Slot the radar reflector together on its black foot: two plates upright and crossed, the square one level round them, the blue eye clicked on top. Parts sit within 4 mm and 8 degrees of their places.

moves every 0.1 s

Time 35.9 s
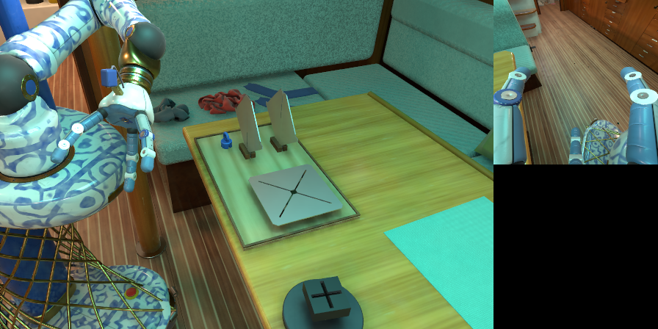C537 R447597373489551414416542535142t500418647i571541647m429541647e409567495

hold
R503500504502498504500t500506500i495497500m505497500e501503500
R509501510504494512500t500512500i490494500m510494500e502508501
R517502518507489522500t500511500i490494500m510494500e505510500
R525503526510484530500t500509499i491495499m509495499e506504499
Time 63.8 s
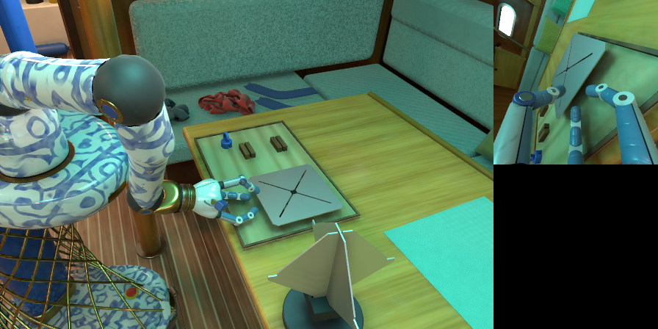C537 R503660420588534533468594488036t500474646i522513646m477513646e460562372

R515511503
R518505506
R520501507t500502500i498499500m502499500
R519500507t500505500i496497500m504498500
R516499506e498500495
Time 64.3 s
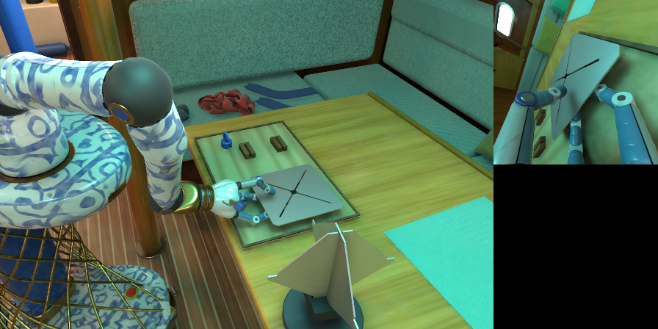C537 R513662424588534533468594488031t500477646i520512646m479512647e462564375

R510500503t500504500i496497500m504498500
R503499501500499500500t500503499i496497498m505497498
R500499501t500513495i484491492m516490492
Rt500504500i497498500m503498500
Rm500500502
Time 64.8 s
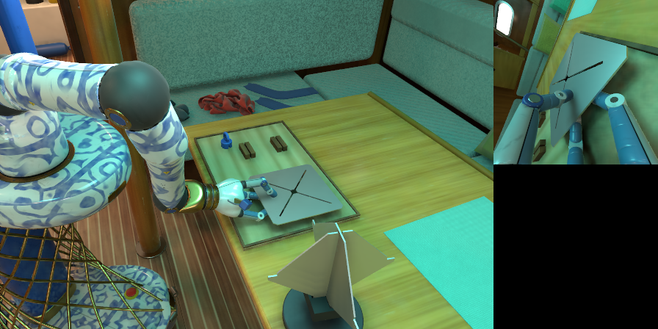C537 R515661424588534534468594488008t500487644i510506643m490506643e462564373

R500500500t500499503i503501504m498501504
Rt500502502i499499502m501499502
Rt500504501i497498501m503498501
Rt500505500i495498500m505497500
Rt500506500i495497500m505497500
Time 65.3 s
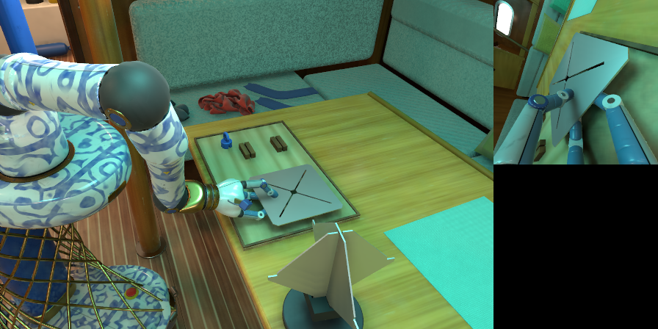C537 R515662424588534534468594488008t500488647i510506647m490506647e462564373

Rt500506499i495497499m506496499
Rt500501499i495496499m506496499
Rt500509495i491494494m510493494
Rt500522487i476485481m524485481
R500499500t500533477i466479465m534479464
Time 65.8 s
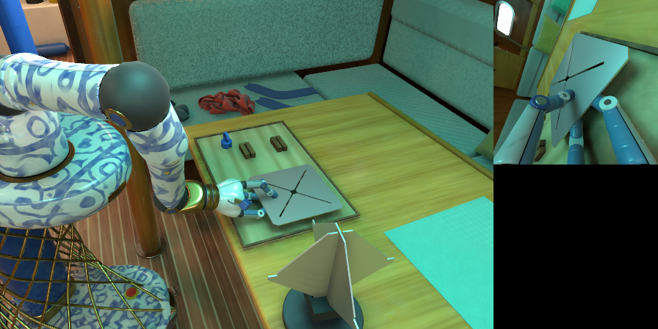C537 R515661424588534534469594488000t500491647i506504646m495505646e462564373

R500497500t500534474i464478461m535478460
R500493500501500498500i465479462m535478462
R501489500502500495500m534478462
R503483501503500492500t500532476
R504478502504500490500
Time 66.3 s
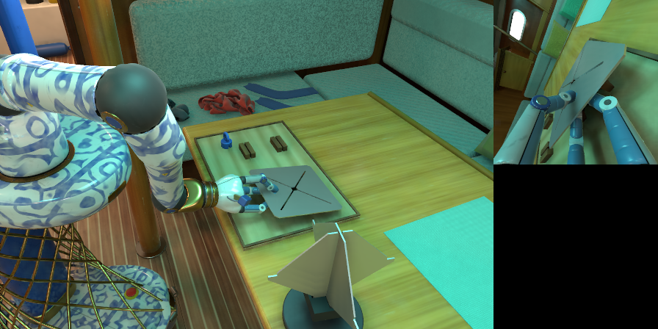C537 R516655425591525535477597491000t500492646i505504645m496504645e461565372

R504474502504500489500
R505472501505500488500i465479464e498501497
R505473501505500488500
R504478501504500489500
R502487501
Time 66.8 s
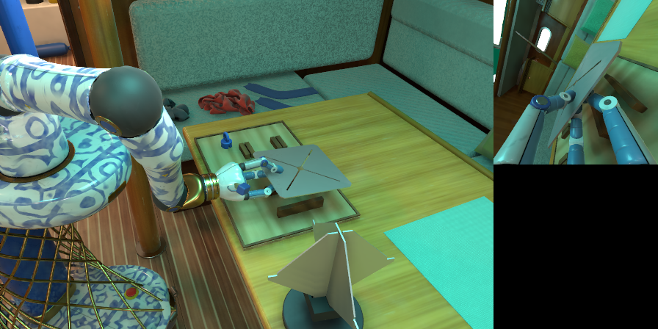C537 R518642426593505536496600498000t500492646i505504645m496504645e459565370

R501495500501500497500
hold
hold
R500490496500502498500
R502478490499504495500
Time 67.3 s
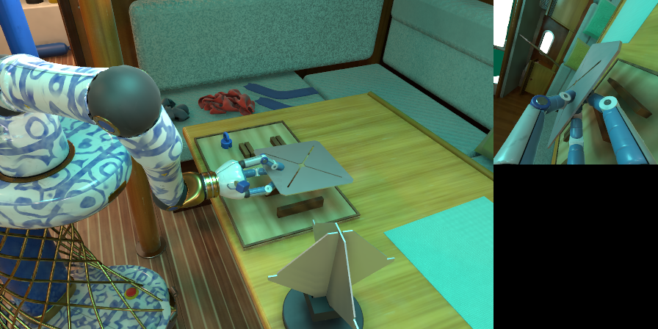C537 R519639424594502534498600498000t500492646i505504645m496504645e459564369

R506468479499508491500
R510463468499512489500e491485493
R512462458499516488500e490486492
R511464454499519488500e489490489
R510466450499521488500e489493488
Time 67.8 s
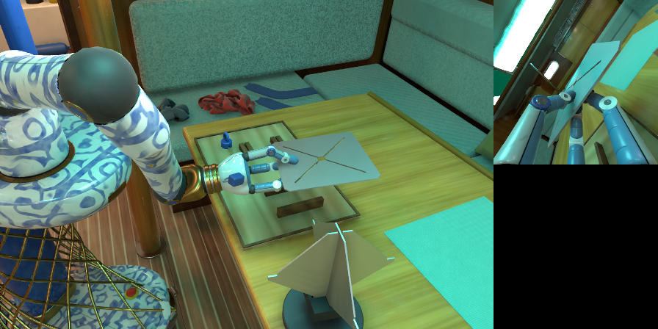C537 R524619403598484508516598494000t500492646i505504645m496504645e453556365

R508468450499520489500e485498482
R507470448498521490500e483503479
R506472447498522490500
R504477448498522490500
R502483450498521491500
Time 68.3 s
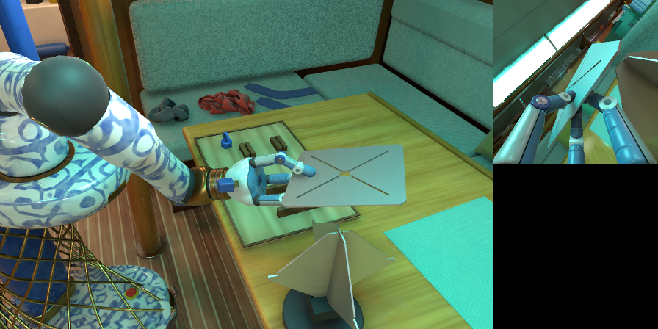C537 R527604374590467472528594481000t500492646i505504645m496504645e446556356

R499493454502520495500
R497502462507518499500
R497512475509513501500
R498517486508509501500
R499513495505505500500
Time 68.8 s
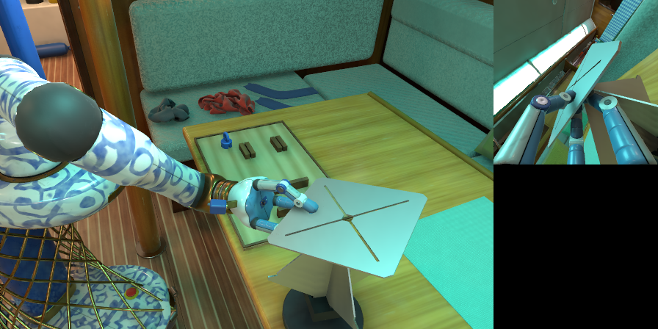C537 R526608359580471448525596485000t500492646i505504645m496504645e444562352

hold
R500500500
hold
R500500500
R499505501e504502503
